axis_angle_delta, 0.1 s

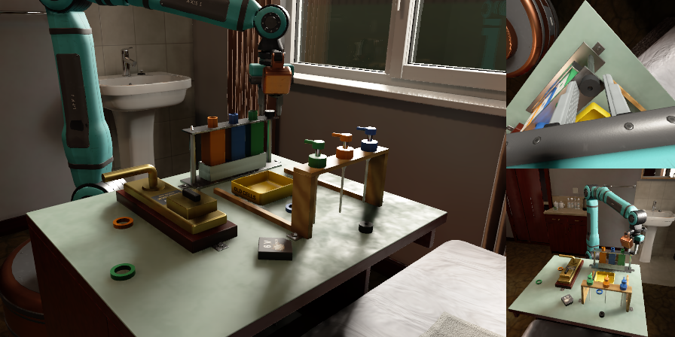R 456 315 150, -1 0 -100, 59 81 0, 35. Camera 1263 -513 386, -68 65 -33, 69 73 1

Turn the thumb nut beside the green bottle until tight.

position: 0.0 -0.1 0.0; rotation: 0.01 -0.01 1.00 35.0
